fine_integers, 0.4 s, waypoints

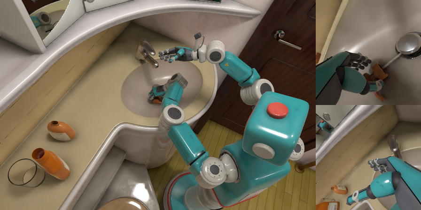R 439 187 1113, -15 98 -11, 88 8 -46, 63, tips 10 -8 81, 14 69 82, 3 70 83, -8 70 80, -19 69 68. L 481 172 791, -3 2 -100, -40 -92 0, 39, tips 10 -9 82, 14 -56 83, 3 -58 82, -9 -59 81, -18 -60 72. Camera 6 412 1630, 44 -24 -87, -31 -94 10
43877,18678,111274,-14113,-10049,-6983,6340,984,-762,8133,1393,6942,8211,260,6985,8272,-829,7006,8028,-1858,6865,6761,48087,17178,79149,-30671,6326,552,3866,1037,-853,8231,1372,-5607,8262,254,-5810,8244,-858,-5895,8055,-1840,-6036,7158

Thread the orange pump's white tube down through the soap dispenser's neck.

43871,18675,111269,-14113,-10052,-6983,6340,982,-761,8133,1394,6941,8211,259,6984,8273,-830,7005,8029,-1858,6863,6762,48069,17225,77142,-30670,6328,678,4508,990,-323,8210,1386,-5891,8264,253,-5778,8244,-861,-5850,8055,-1835,-6005,7214
